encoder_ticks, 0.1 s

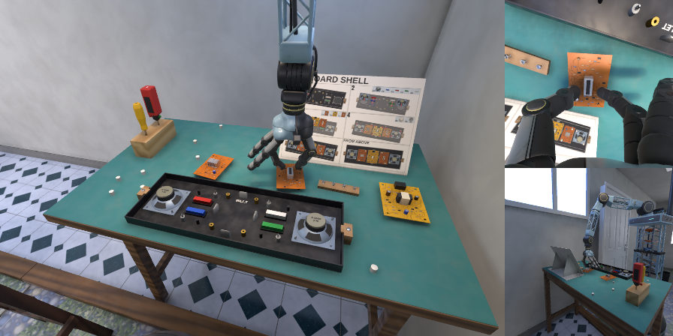R joints 26 78 12 88 -39 19 -101, 691 -195 62, 0 0 -100, -42 91 0, 28, tips 0 -27 176, 30 121 161, 0 25 178, -30 124 157. Torso joints 910. Base. Camera 87 -413 523, 69 41 -60, 48 -88 -4
2346,2932,2184,3046,1603,2263,901,28,0,-27,176,30,121,161,0,25,178,-30,124,157,910,0,0,2048

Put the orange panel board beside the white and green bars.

2345,2933,2182,3047,1602,2256,904,29,0,-27,176,30,126,156,0,25,178,-30,125,157,910,0,0,2048
